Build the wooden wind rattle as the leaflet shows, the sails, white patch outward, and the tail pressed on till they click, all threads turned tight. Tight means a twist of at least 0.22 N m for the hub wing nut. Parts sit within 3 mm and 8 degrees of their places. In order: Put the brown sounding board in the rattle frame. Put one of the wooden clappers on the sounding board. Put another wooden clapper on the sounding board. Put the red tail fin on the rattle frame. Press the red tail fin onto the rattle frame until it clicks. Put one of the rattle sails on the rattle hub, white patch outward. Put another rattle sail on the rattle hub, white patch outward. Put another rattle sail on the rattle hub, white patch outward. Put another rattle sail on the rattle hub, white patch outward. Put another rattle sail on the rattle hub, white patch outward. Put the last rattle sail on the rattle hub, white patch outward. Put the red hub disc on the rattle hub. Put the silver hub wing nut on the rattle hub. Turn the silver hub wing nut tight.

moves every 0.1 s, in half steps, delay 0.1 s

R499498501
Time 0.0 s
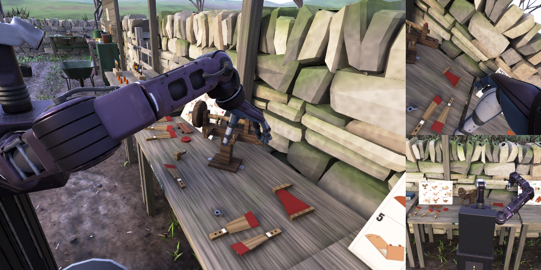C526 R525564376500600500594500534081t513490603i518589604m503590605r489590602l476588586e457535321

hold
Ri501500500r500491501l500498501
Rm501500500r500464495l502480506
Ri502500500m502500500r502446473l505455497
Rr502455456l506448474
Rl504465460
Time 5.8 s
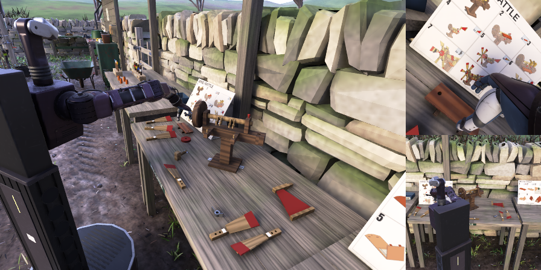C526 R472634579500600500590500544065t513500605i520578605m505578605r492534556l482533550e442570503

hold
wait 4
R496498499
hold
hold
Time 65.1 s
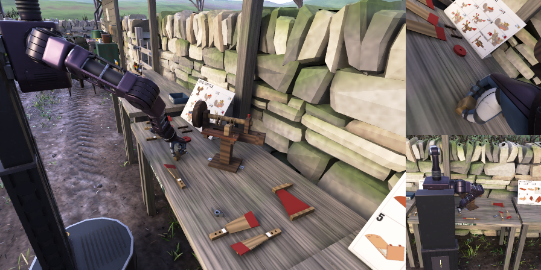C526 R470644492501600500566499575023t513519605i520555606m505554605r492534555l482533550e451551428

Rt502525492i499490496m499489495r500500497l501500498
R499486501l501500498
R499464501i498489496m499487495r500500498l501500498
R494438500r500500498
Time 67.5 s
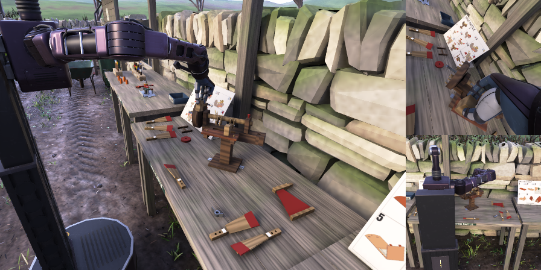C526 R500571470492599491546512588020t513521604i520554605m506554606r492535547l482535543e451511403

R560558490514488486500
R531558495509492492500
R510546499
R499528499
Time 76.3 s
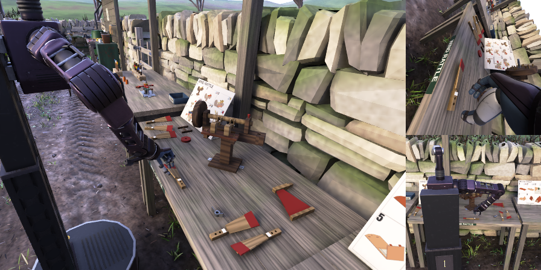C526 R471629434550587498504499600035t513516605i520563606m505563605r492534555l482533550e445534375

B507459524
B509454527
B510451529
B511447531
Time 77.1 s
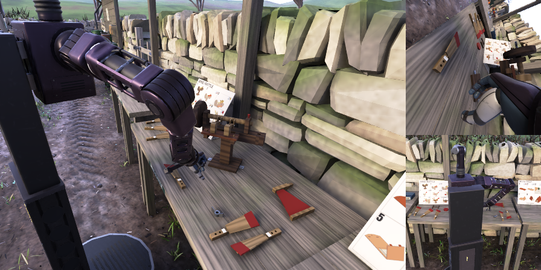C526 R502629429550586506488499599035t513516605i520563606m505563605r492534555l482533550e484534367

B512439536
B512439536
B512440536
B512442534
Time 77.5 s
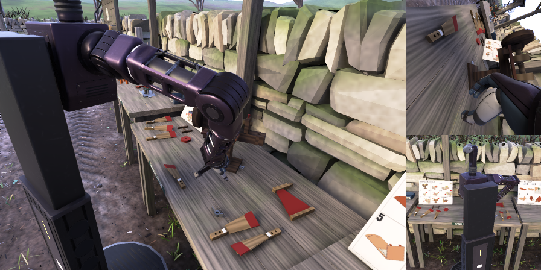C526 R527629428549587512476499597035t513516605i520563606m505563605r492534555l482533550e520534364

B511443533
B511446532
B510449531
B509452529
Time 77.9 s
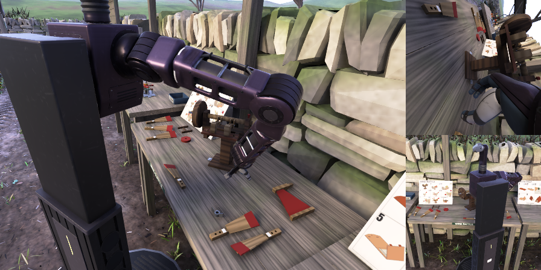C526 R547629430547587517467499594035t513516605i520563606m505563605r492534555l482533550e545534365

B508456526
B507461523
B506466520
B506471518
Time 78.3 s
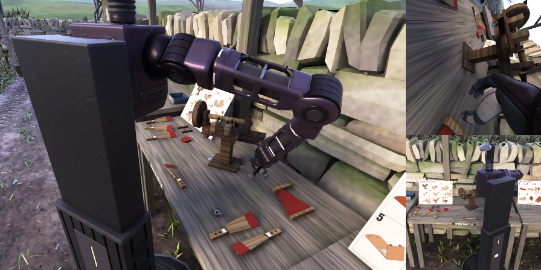C526 R562629432546587521460499592035t513516605i520563606m505563605r492534555l482533550e564534368

B505477514
B503482510
B502488507
B501494504
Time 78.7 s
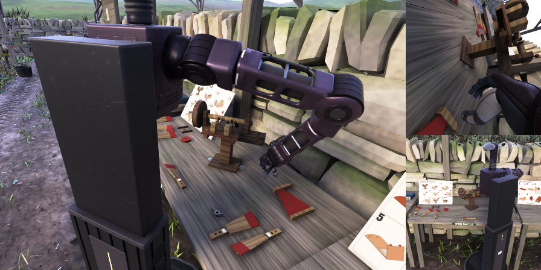C526 R569629434545587522456500590035t513516605i520563606m505563605r492534555l482533550e573534370

hold
hold
hold
hold
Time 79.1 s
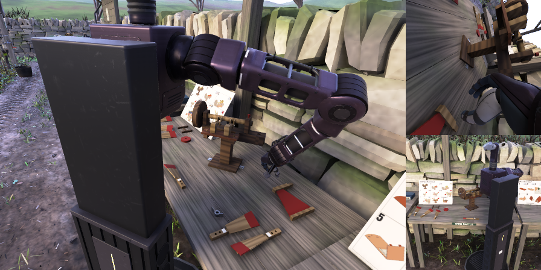C526 R569628435545586522456500590035t513516605i520563606m505563605r492534555l482533550e573534370

hold
R515512510503498497500
R531524520507498496500
R549530522
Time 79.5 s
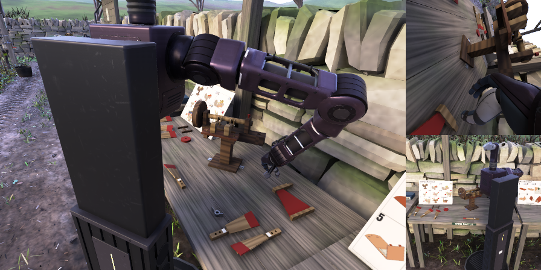C526 R571630436546586524455499589035t513516605i520563606m505563605r492534555l482533550e573536371

R556528515500502500500
R549520505496502501500
R531512501496502501500
R516504499496502501500
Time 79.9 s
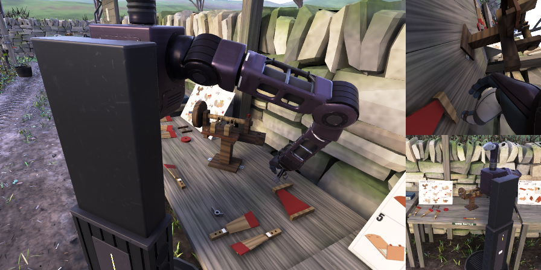C526 R581635438545586524456498590035t513516605i520563606m505563605r492534555l482533550e573540374

R507502499
hold
hold
hold
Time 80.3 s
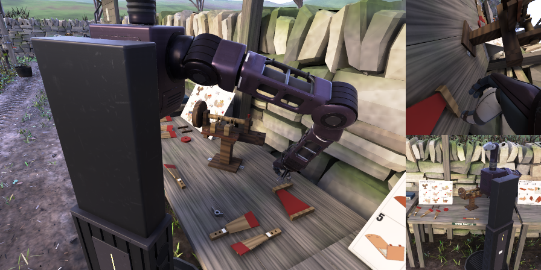C526 R583636438545586522456499590035t513516605i520563606m505563605r492534555l482533550e573540374

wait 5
R496498501
hold
hold
hold
R501518501t500504500i500498500m500499500
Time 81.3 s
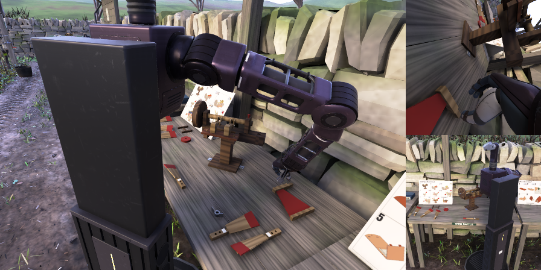C526 R583636438545586522456499590035t513516605i520563606m505563605r492534555l482533550e573540374

R507540504t500511498i499494499m500495499r500500499l500500498
R510556507t500505499i500497499m500498499r500499500l500500499
R511556509t500498500i500501500m500499500r500500501l500501500
R508550506m500501501r500500501l500500501
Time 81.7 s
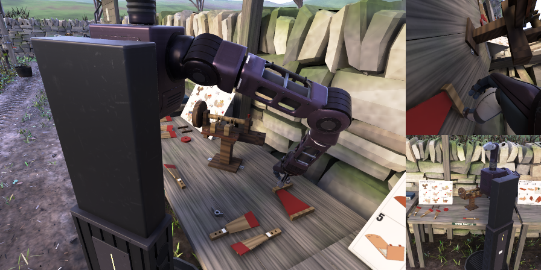C526 R585643439545586522456499590024t513523603i520559605m505560604r492533555l482533549e571547379

R506538506
R503520503
hold
R499500499497502500500
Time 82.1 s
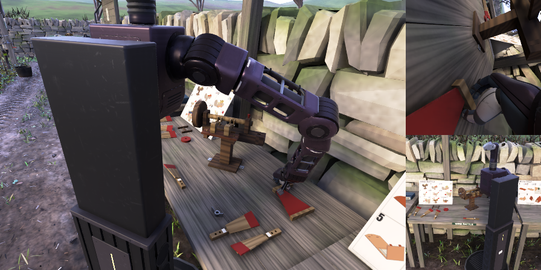C526 R586650440545586523456499590031t513518604i520562605m505561605r492534556l482533550e570551382

Ri500499500
hold
hold
Rt500505500i500495500m500495500
hold
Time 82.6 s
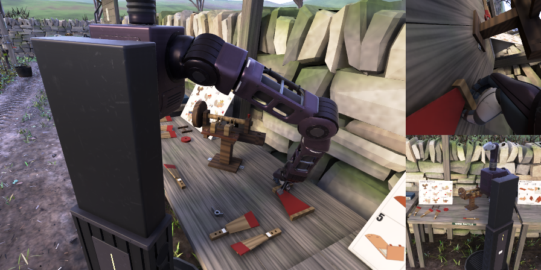C526 R586650439545587521457500590031t513517604i520562605m505561605r492534556l482533550e570551382

Ri500494500m500495500
Rt500504500i500494500m500495500
Rt500503500i501494500m500495500
Rt500503500i501494500m500495500
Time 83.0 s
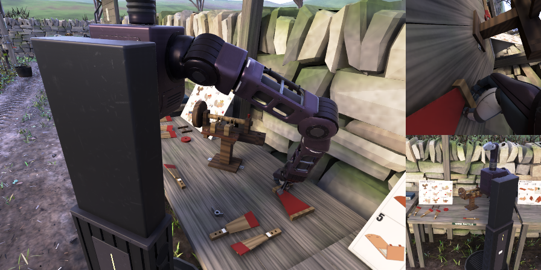C526 R586650439545587521457500590020t513523604i519556606m505554605r492534556l482533550e570551382

Rt500503500i500493499m500495500
Rt500499500i500493499m500500499
hold
Rt500509498m500496498r500500499l500500499
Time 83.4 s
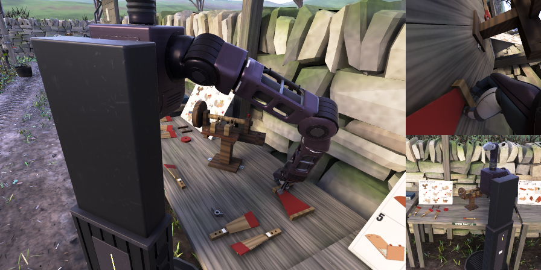C526 R586650439545587521457500590016t513523605i520551606m505552605r492534556l482533550e570551382

Rt502519494i499493497m499491497r500500497l500500498
Rt502525491i498490496m499488496l501500498
R497490500m499490496l501500498
R493468498m500489495r500500498l501501498
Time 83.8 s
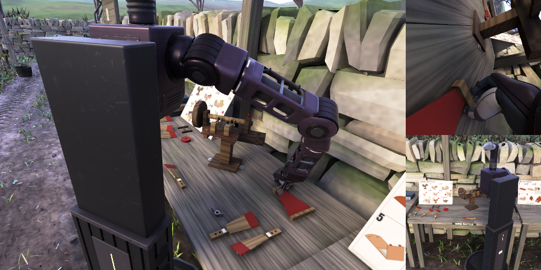C526 R586650439545587521457500590013t513525604i520550605m505550605r492534553l482533548e570551382

R489442497501502499500t502519494i498491497m500491496r500500498
R483422491504508499500t501516495i499492497m500493497r500500498l500500498
R480434488510518499500t501518494m499492497r500500498l500500498
R483466488511530497500t501520492i499490496m499491496r500500498
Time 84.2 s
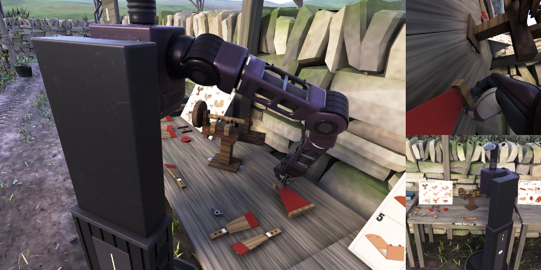C526 R584639438546586521460499592013t514525604i520551605m506550605r492534551l482533546e572542374

R483496488511538497500t501523491m499490495r500500498l500500498e500502503
R482504490509540497500i498489496r500501498l500501498
R477500494503542500500
R473494495497542503500
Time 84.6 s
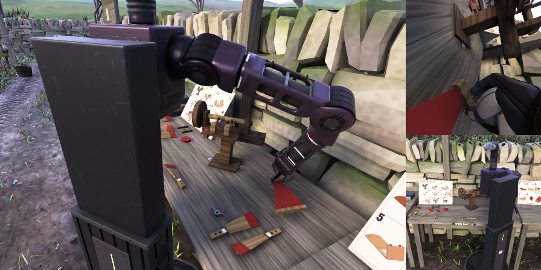C526 R581637435552584515484492598012t514525604i520550605m505550604r492534549l482534544e572543375

R467488501490540507500
R463482505483536511500m500491496r500501499l500501499
R460476508476530515500
R459470512471526516500
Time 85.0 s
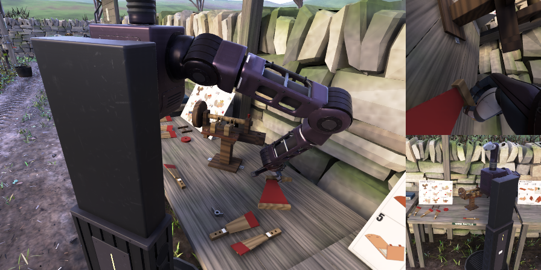C526 R575634435549587495510500599012t514525604i520550605m506550604r492535548l482535543e573543377

R460470513470522521500
R462470515471520525500
R466472514475520529500
R471474514478518532500
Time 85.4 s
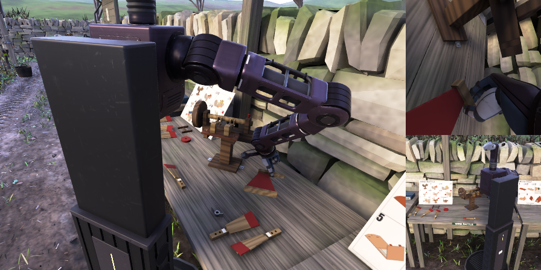C526 R567629436534590472523521595012t514525604i520550605m506550604r492535547l482535542e574540382

R479478512481516535500
R483480514484514538500
R487484513489512541500t500519493i498492497m499492496r499501499
R494488511495512541500t499516495i499493498m499493497
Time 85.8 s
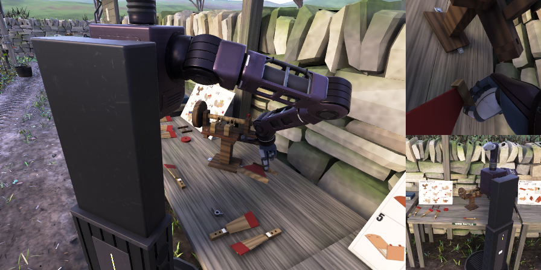C526 R563625438509590458525539589013t514525604i520550605m506550604r492535547l482535542e575537384

R498490510498510541500
R501492510502510542500
R501494510506508541500
R498496510509508541500
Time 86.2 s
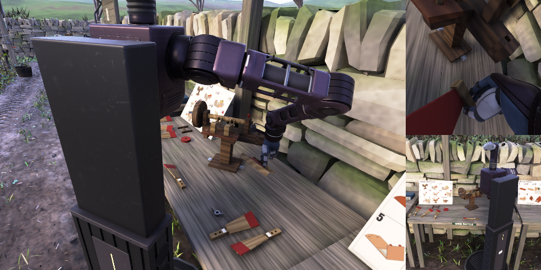C526 R562623440481589458519546587013t513524604i520550605m506550604r491536547l482535542e575536384

R493498507513508540500
R490500507516508537500
R486502505521506536500
R481502507525506534500t502518494m499492497
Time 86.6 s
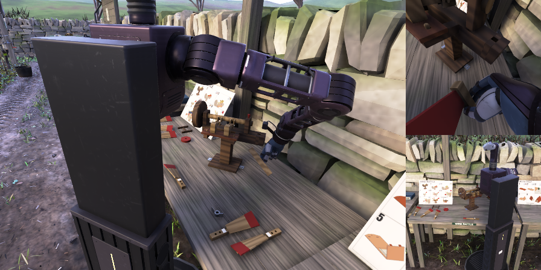C526 R560623442456584467512542590013t512524604i520550605m506550605r491536547l482535542e575537382

R477504508526506533500
R476504507529506530500t503520493i498493497m499491496
R472506505532506527500t503522492i498492497m499489495
R470506504535506525500t504523491i498491497
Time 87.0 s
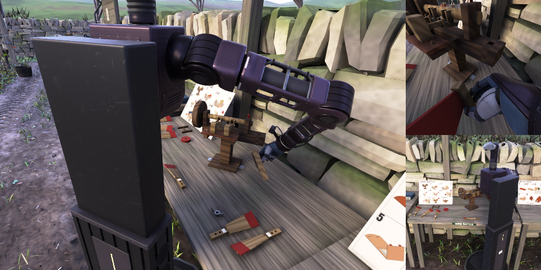C526 R556624444438577484507527596013t512525604i520550605m505550605r491536547l482535542e573542379

R469506505536506523500
R466506505535506522500e475552474
R466508505536506520500e467562471
R465510504536506520500e459570472
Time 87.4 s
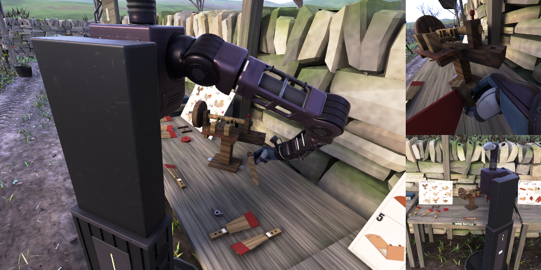C526 R550625445426567503509505600013t512525604i520550605m505550605r491536547l482535542e569551374

R465510504538506519500e454570475
R465512504536508518500e447574479
R470524504531506515500e441578490
R479546501522504512500e438582510
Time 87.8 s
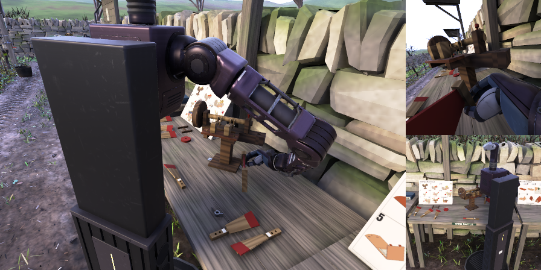C526 R543627447419554522514481597013t512525604i520550605m505550605r491536547l482535542e559566370

R487554501513502507500e446570525
R493546501506502503500e460548525
R496528501e478526518
R497516500e487514510
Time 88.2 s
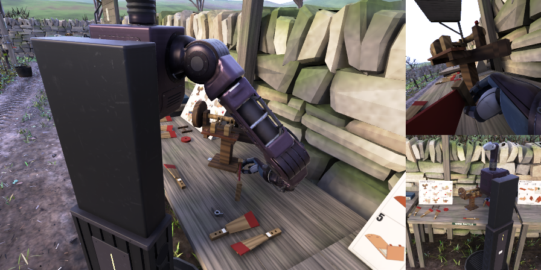C526 R541635447417548528517474595012t512525604i520550605m505550605r491536547l482535542e550576374

R499508501e491510506
R499504501e491508503
hold
hold
